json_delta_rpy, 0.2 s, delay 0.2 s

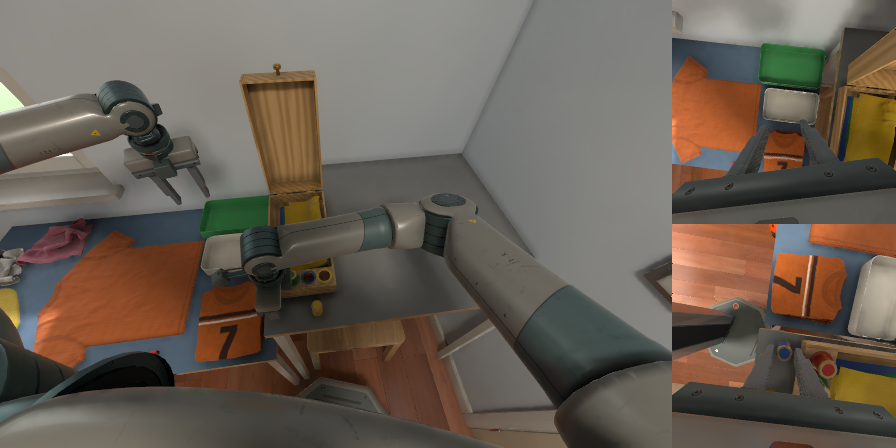R 328 208 44, -3 10 -99, 95 31 0, 37. L 525 471 195, 15 10 -98, 54 -84 0, 59. Base. Head 10 52. Camera 129 17 675, 60 10 -79, 17 -98 0

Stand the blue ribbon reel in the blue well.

{}
